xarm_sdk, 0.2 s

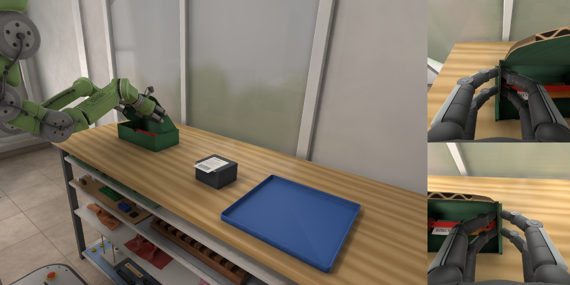R 639 -130 158, 78 0 -63, 3 -100 3, 6, tips 18 -12 146, 18 10 147, -18 10 146, -18 -11 146. L 650 144 152, 84 -2 -54, -5 -100 -3, 0, tips 19 8 145, 18 -6 145, -18 -6 145, -18 7 146. Base. Camera -180 -1052 508, 75 56 -36, 61 -79 3
right.set_servo_cartesian([638.7, -129.6, 157.7, 177.2, -51.0, 3.7])
right.set_gripper_position(41)
right.move_thumb(18.2, -11.8, 145.9)
right.move_index(18.4, 10.2, 146.7)
right.move_middle(-18.4, 9.9, 146.1)
right.move_ring(-18.4, -10.8, 146.5)
left.set_servo_cartesian([650.4, 144.0, 152.2, -176.9, -56.9, -5.2])
left.set_gripper_position(0)
left.move_thumb(18.7, 7.7, 145.2)
left.move_index(18.4, -5.6, 145.3)
left.move_middle(-18.4, -5.7, 145.2)
left.move_ring(-18.4, 7.4, 146.2)
base.move(0.0, 0.0, 0.0)

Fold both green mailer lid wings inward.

right.set_servo_cartesian([625.9, -132.0, 169.6, 177.6, -41.8, 3.4])
right.set_gripper_position(210)
right.move_thumb(18.2, -24.8, 146.9)
right.move_index(18.4, 25.2, 146.7)
right.move_middle(-18.4, 24.9, 146.1)
right.move_ring(-18.4, -24.8, 146.5)
left.set_servo_cartesian([650.3, 144.2, 151.4, -177.0, -56.9, -5.6])
left.move_thumb(18.7, -6.0, 138.2)
left.move_index(18.4, 15.1, 133.8)
left.move_middle(-18.4, 15.7, 133.3)
left.move_ring(-18.4, -14.6, 134.2)
